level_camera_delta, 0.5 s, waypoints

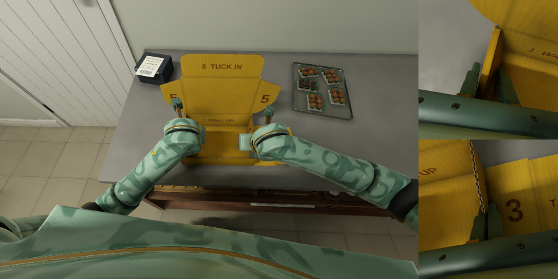R 140 517 282, 0 87 49, 100 0 0, 3. L -77 496 303, -10 82 56, 100 8 6, 28. Base. Head 8 61. Camera 535, 0 87 49, 100 0 0

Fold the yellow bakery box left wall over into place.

R498507500500500499497 L488509500499499504483 B500500500
